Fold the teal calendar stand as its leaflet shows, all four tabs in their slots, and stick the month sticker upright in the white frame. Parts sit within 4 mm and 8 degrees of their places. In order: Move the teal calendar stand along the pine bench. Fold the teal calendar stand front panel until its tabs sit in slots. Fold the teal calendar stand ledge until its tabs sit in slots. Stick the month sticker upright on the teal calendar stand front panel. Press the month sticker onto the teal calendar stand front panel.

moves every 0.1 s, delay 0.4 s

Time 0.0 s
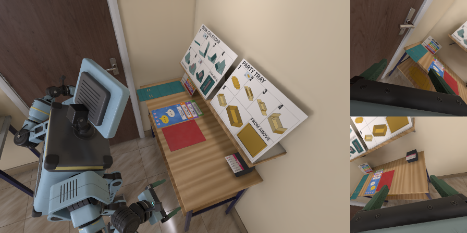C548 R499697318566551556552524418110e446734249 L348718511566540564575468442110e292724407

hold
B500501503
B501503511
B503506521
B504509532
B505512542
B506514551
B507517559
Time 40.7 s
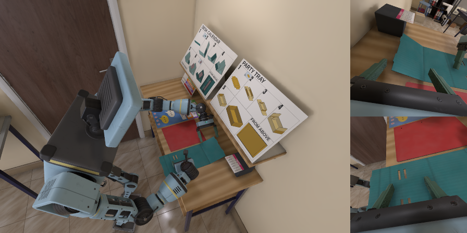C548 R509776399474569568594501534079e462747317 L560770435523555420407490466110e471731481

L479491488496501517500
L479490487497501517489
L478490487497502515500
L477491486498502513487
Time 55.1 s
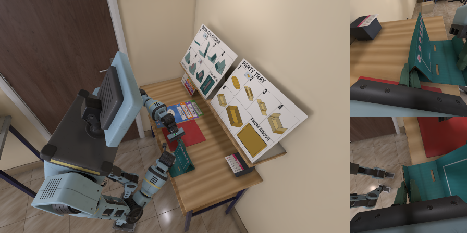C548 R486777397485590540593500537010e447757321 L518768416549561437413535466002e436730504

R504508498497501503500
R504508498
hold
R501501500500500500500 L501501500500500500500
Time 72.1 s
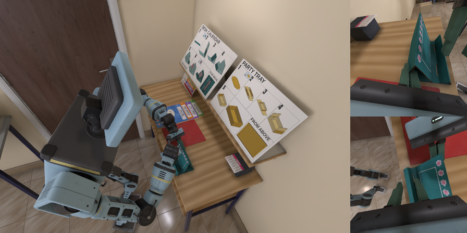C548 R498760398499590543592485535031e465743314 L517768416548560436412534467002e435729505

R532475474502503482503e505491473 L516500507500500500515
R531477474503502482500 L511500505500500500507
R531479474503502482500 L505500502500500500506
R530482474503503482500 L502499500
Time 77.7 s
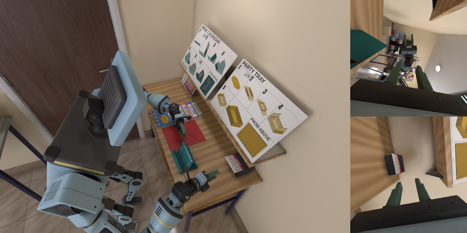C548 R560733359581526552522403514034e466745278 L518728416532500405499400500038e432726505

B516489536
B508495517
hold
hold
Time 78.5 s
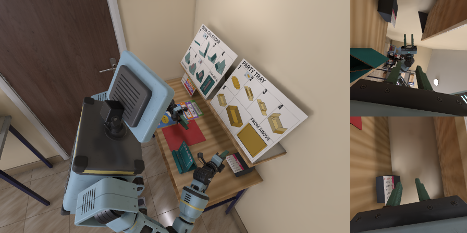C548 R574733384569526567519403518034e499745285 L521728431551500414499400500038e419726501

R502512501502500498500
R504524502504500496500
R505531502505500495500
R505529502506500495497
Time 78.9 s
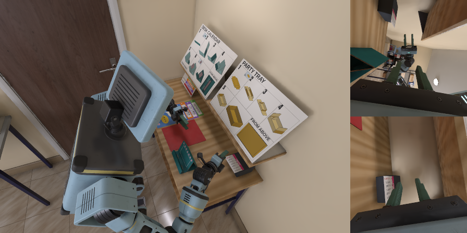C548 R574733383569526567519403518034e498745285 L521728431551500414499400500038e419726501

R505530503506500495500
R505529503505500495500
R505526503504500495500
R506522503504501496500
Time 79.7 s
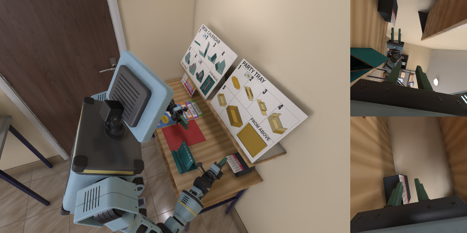C548 R578756385572507569505400505031e486756292 L521728431551500414499400500038e419726501

R510502510
R508502509
R506501505
hold
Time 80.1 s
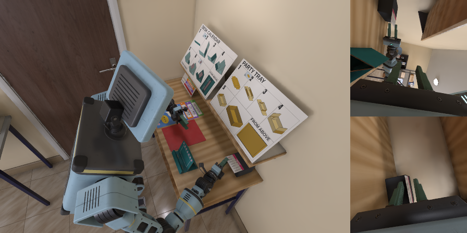C548 R582759389572505569503400503023e488756297 L521728431551500414499400500038e419726501

R500500500
R499500500500500500476
R500500500
hold
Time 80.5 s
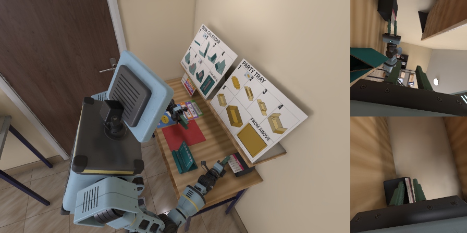C548 R584760391572505569504400503023e490755300 L521728431551500414499400500038e419726501

hold
hold
hold
hold
hold
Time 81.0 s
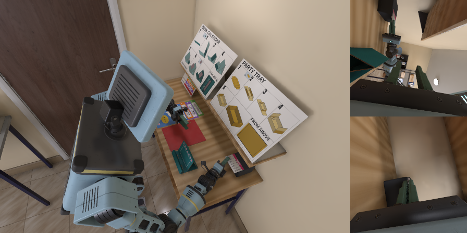C548 R584760391572505569504400504000e489755300 L521728431551500414499400500038e419726501

R500498501
R500495501
R500493500
R499492501
R498490500
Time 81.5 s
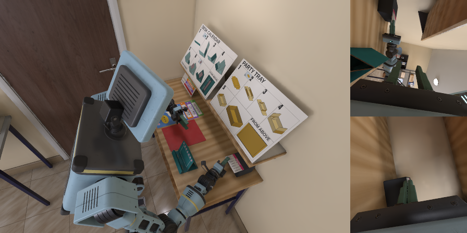C548 R584760391572505569504400504000e489755300 L521728431551500414499400500038e419726501

R495486499500499500500
R489480499500497500500
R483475499500495500500e509491477
R479473499500493500500e510488474
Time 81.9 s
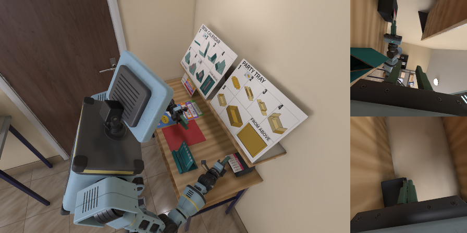C548 R584757391572505569504400503000e490754300 L521728431551500414499400500038e419726501

R476475498501492500500e509487474
R472478498501490500500e509485472
R467482498500488500500e510482468 L500501498
R462486498500485500500 L502501490
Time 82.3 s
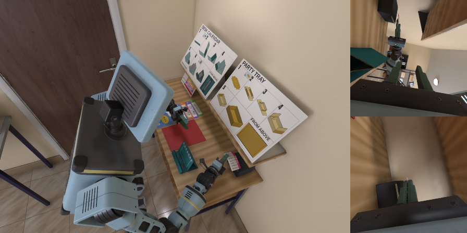C548 R579747391568505573503400504000e493751292 L521728431551500414499400500038e419726501

R458489498501483500500 L504501481
R456491497501482500500 L506502476
R454492497501482500500 L506503475
R454493496501481500500 L505502476
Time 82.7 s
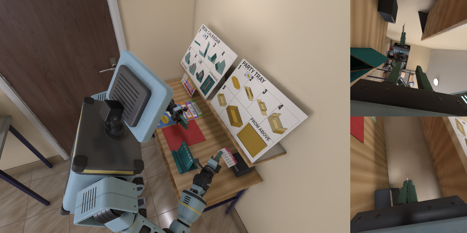C548 R566738391556504583502400503000e496744279 L521728430551500414500400500038e420727501

R453493496501481499500 L505502477
R454492495501481499500 L505503477
R457492496501482500500 L505503476
R473495497501489500500 L505502476
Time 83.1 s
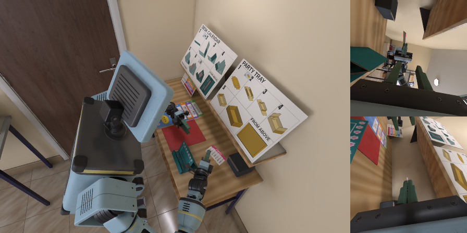C548 R547733390534502594501400502000e501730266 L524729420551500414499400500038e426730498

L505502477
L503501486
R500499500500499500500
hold
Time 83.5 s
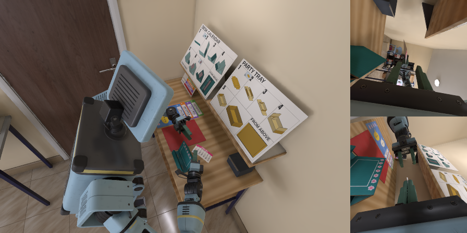C548 R529730389509500600500400500000e506717260 L526730410551500414499400500038e432733496

R500500500
L500501500
hold
L500501500
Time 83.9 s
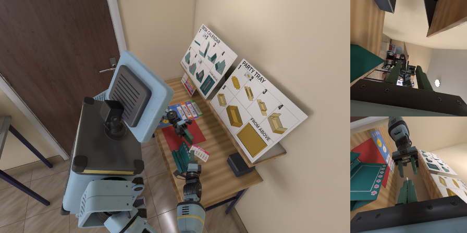C548 R528730389508500600500400500000e507716260 L527730405551500414499400500038e434733495

L500501500
hold
hold
L500501494
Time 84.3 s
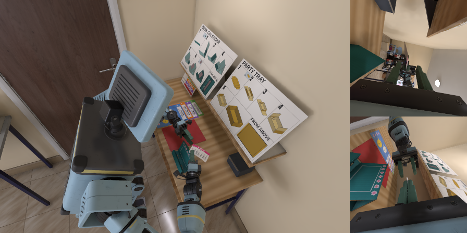C548 R528730389507500600500400500000e507716260 L527731405551500414499400500038e434733495

L501501488500499501496
L503501485
L504501487500500500496
L505501488
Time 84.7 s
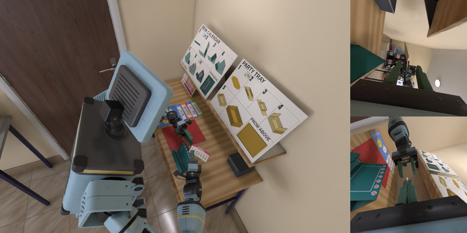C548 R528730389507500600500400500000e507716260 L527731404551500414499400500038e435733494

L506500489
L504500493
hold
L500500500
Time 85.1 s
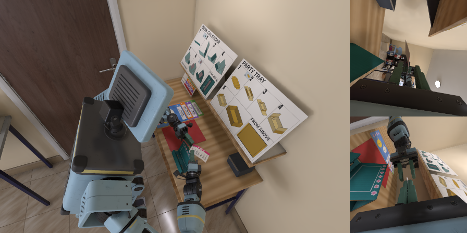C548 R528730389507500600500400500000e507716260 L528732398551500414500400500030e439733493

L500500500500500500484
L500500500
hold
hold
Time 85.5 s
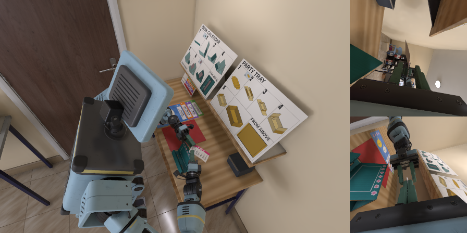C548 R528730389507500600500400500000e507716260 L529731397551500414500400500030e441733492

L500500500500500500486
hold
hold
hold
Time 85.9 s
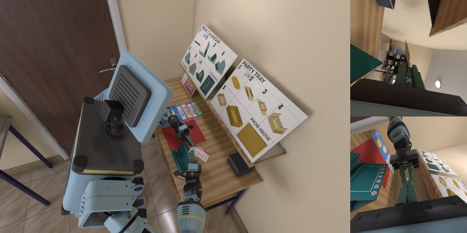C548 R528730389507500600500400500000e507716260 L529731397551500414500400500014e441733492

hold
hold
hold
hold
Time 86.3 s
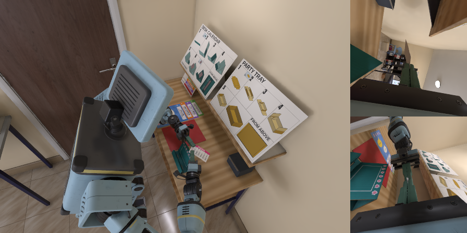C548 R528730389507500600500400500000e507715260 L530731397551500414500400500000e441733492

R500499500501500500524
hold
R500500500500500501500
hold
R500501494500500500503
R499501484
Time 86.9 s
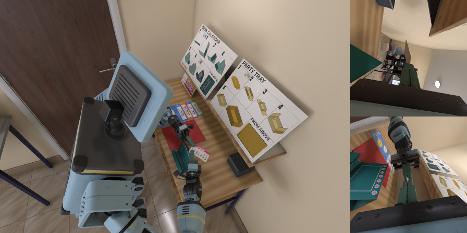C548 R528729389507500600499400500014e507716260 L529732397551500414500400500000e441733492

R499500476500500500503
R498500474
R498500480
R499501490
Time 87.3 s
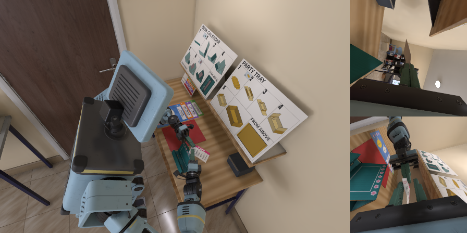C548 R528730387507500600500400500027e506714258 L530732397551500414500400500000e441733492

hold
hold
hold
R501498491496502506500 L495501503505503496500
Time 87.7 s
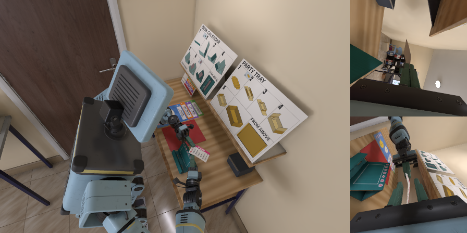C548 R527729377507500600500400500030e502710251 L529731396551500414500400500000e441733492

R502497482493505513500 L490502505510505491500
R501498478491506515500 L487501506513506489500
R500500479491505515500 L487502505513506489500
R501501482491505515500 L488502506513506489500
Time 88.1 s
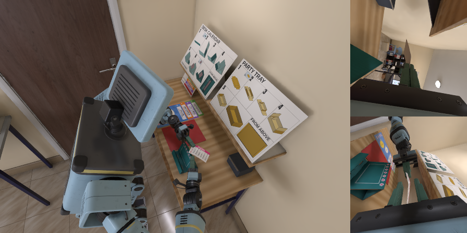C548 R527730377507500600501400500030e502710251 L529732397551500414499400499000e441733492

R500503485491505515500 L488503506513507489500
R499504488491505515500 L487503506513507490500
R498505491491505515500 L488503506513506490500
R497507496491504515500 L488502506513506489500
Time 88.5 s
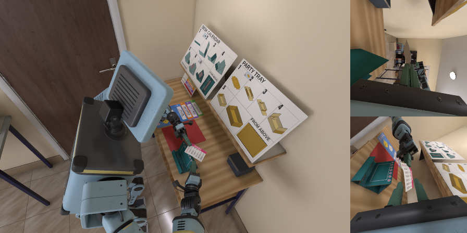C548 R528729367514517598526404513030e499696243 L523733400543511410481404479000e439728497

R497509499491504515500 L488502506513506489500
R497510502491505514500 L488503507513506490500
R496512505491505514500 L488503507513507490500
R495514509491505515500e513500514 L488504506513507490500
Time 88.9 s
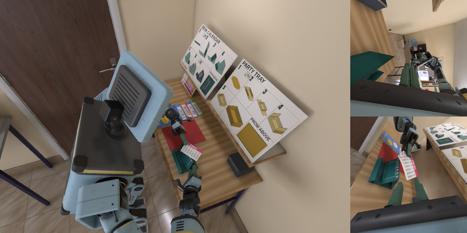C548 R527730364515530594545413520030e498688242 L519734402538520410466412466000e438725499

R495514513491505515500e514509515 L489505505512506490500
R494516516492505514500 L490508505511505491500
R494517518492505514500e517515521 L491510504511505491500
R493518520491505514500e517519522 L492513503510505492500
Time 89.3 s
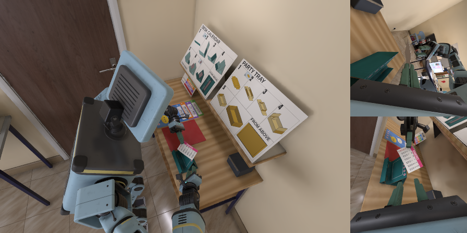C548 R525736366513547587567431527030e504680248 L513735405533534412447429453000e436718503

R494516519492505514500e516516524 L493515502509505492500
R496510512495503509500e510509516 L493518501508504493500
Re503504506 L494520501508504494500
R500500500 L495521500507503494500
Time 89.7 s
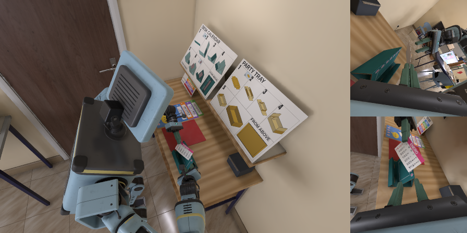C548 R522743374507559580582451529030e511687256 L509739407531543416435445448000e434716504

L495523499507503494500
L496524499507503495500
L496523499506503495500
L497514500504502497500
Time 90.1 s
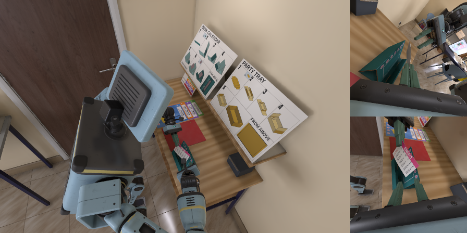C548 R521746377504563577587459529030e514690260 L506747407531550419427458446000e433717504

L499505500
hold
hold
hold
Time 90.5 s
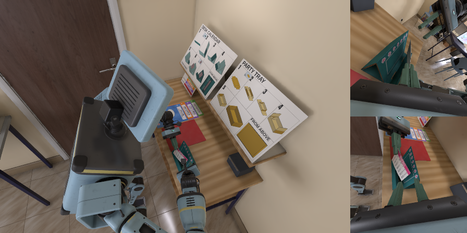C548 R521746377504563577586459529030e514690260 L505756407531554422422468446000e432719503

hold
L500499500
hold
L500499501
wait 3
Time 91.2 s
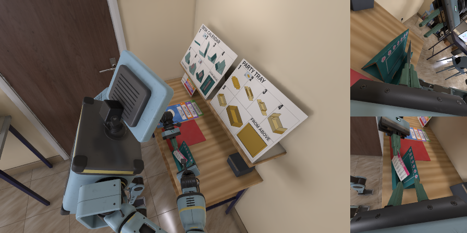C548 R521746377504563577586459529030e513690260 L505756407531555422422468446000e432719503

R506500508501499503500 L501501500
R512500517502499506500 L502501500500499500500
R515500520502499506500 L503502500501499501500
R513500519503499505500e510497519 L503502500
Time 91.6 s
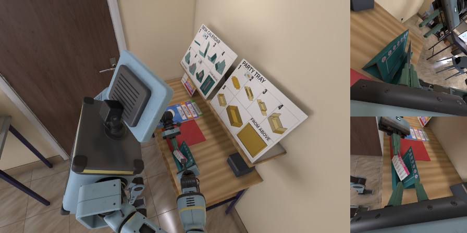C548 R521746377504563577586459529030e513690260 L505756407531555422422468446000e432719503

R509502516502499504500 L503501500501499501500
R505505514501499503500 L502501500
R502507513 L502501500
R500508512500500500497 L503502500501499500500
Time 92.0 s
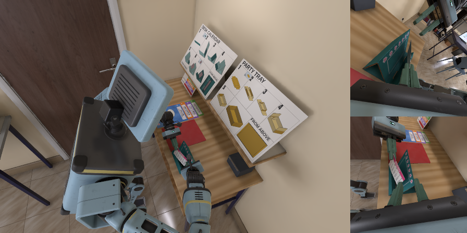C548 R526746384498560580589465529030e518688268 L506757407531556423423468445000e433719503

R499508511500500500497
R499508510500500500482 L500500500500500500500
R499506506
R498503501
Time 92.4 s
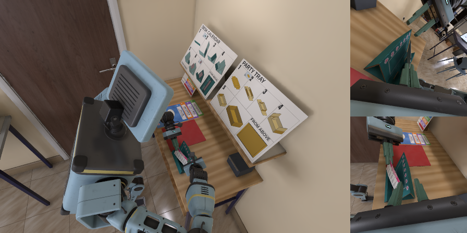C548 R528748390495560580590467530027e520690274 L507757407532557424424468444000e434720502

R498503499
R499504499
hold
hold
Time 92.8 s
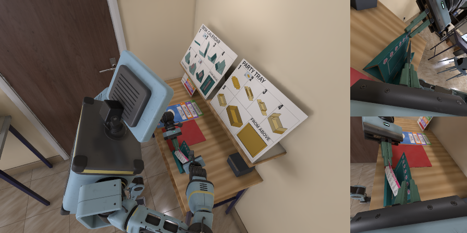C548 R527750393495559580590467529008e521692277 L507757407532557424424468444000e434720502

L504501501500499500500
L506502502501498500500
L507502503501497501500
L507502503501495501500
L506502503503492501500
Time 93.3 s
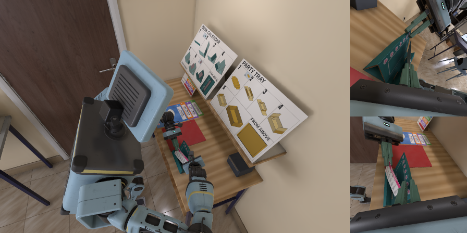C548 R527750393496559581590467529008e521692276 L507757407532557424424468444000e434720502

L505503503504490501500
L504502502505487502500
L503501500505485502500
L503501500505484502500
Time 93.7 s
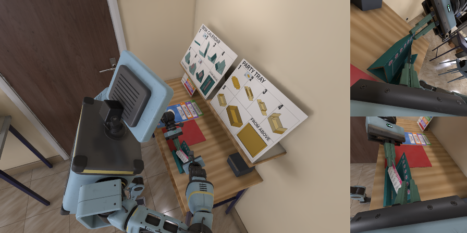C548 R527750393496559581590467529008e521692276 L510758409536558427428468439000e435721502

L503501501505484502500
L503501501505486501500e505513492
L504501501504489501500
L505501502503492501500
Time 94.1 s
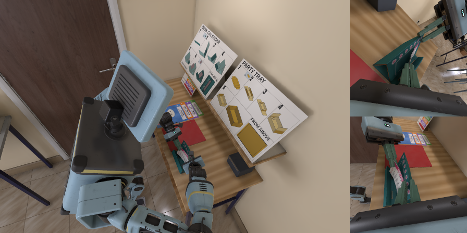C548 R527750393496559581590467529009e521692276 L511759409546564438440471425000e435723501

L504501502502495500500
L501501501501497500500
L500500501
hold
